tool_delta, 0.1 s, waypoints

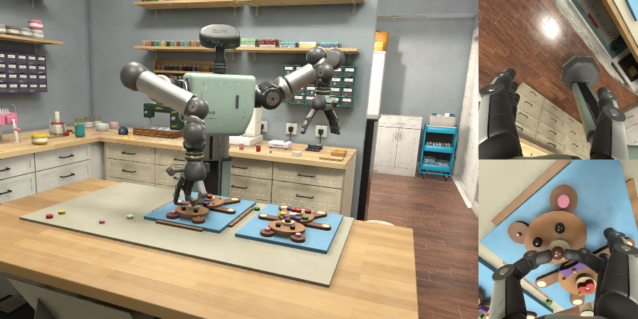R -134 405 1274, 1 100 -1, -62 1 78, 14, tips 0 -17 128, 23 78 145, 0 14 130, -23 77 145. L 342 190 1663, 0 100 0, -95 0 -31, 126, tips 0 76 145, 23 -74 147, 0 -74 147, -23 -74 147. Base. Camera 1324, 1 19 98, 100 -4 0

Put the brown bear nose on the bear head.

R500500508500500500486t500505498i500499500m500494497r500500500 L500499500500500500500 B500500500
